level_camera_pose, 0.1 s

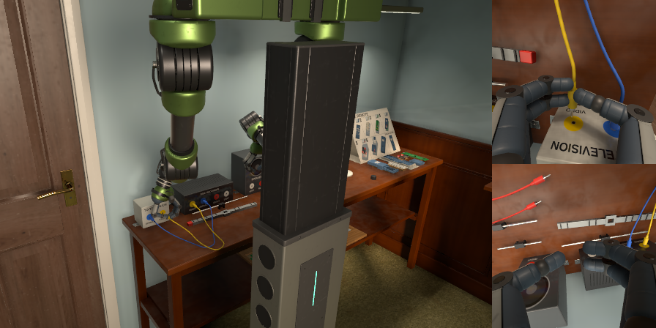R 55 630 1517, -14 99 4, -81 -9 -57, 20, tips 0 -19 130, 12 19 131, -12 18 131. L -295 779 1351, 16 99 1, -81 14 -56, 1, tips 0 8 126, 12 -9 130, -12 -11 131. Base. Camera 820, 1 37 93, 100 -2 0
R514657629486599504419491443020t500500500i500500500m500500500 L426695588516599501419514444001t500500500i500500500m500500500 B500500500

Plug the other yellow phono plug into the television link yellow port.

R514657629486599504419491443021t500499500m500500501 L426695588516599501419514444000t500480483i500520487m500522485
